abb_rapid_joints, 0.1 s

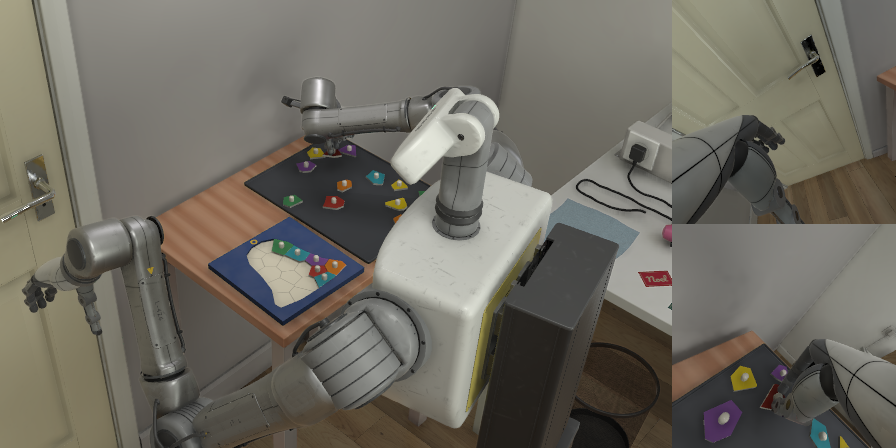R joints 42 66 -56 75 43 -85 113, 638 -656 60, 0 -1 -100, 1 -100 1, 1, tips 16 38 135, 17 63 136, 7 47 77, -11 44 68. L joints 37 12 -6 118 9 -115 20, 635 225 224, 0 0 -100, -100 0 0, 104, tips 9 10 133, 25 -112 135, 6 -113 135, -11 -113 131. Torso joints 741. Base. Camera -297 971 1341, 38 -68 -63, -86 -51 3
T_ROB_R: MoveAbsJ [42.0,66.0,-55.6,75.2,43.2,-85.0,112.5], vmax, fine, tool0;
T_ROB_R: g_MoveTo 0.8;
T_ROB_R: Set_thumb [16.5,38.1,134.5];
T_ROB_R: Set_index [17.0,63.3,135.6];
T_ROB_R: Set_middle [7.1,46.9,76.6];
T_ROB_R: Set_ring [-10.7,43.6,68.1];
T_ROB_L: MoveAbsJ [37.1,11.7,-5.7,117.7,8.8,-115.4,20.0], vmax, fine, tool0;
T_ROB_L: g_MoveTo 103.7;
T_ROB_L: Set_thumb [8.8,9.9,133.1];
T_ROB_L: Set_index [24.9,-112.5,134.8];
T_ROB_L: Set_middle [6.5,-112.5,135.3];
T_ROB_L: Set_ring [-11.4,-113.1,131.3];
Set_torso [740.7];
Set_base [0.0,0.0,0.0];

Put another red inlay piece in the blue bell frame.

T_ROB_R: MoveAbsJ [40.3,69.1,-55.3,83.9,42.1,-83.4,109.7], vmax, fine, tool0;
T_ROB_R: g_MoveTo 0.1;
T_ROB_R: Set_thumb [16.4,40.6,134.0];
T_ROB_R: Set_index [17.0,60.8,134.9];
T_ROB_R: Set_middle [7.0,46.5,76.6];
T_ROB_R: Set_ring [-10.7,43.5,68.5];
Set_base [0.0,-0.1,0.0];
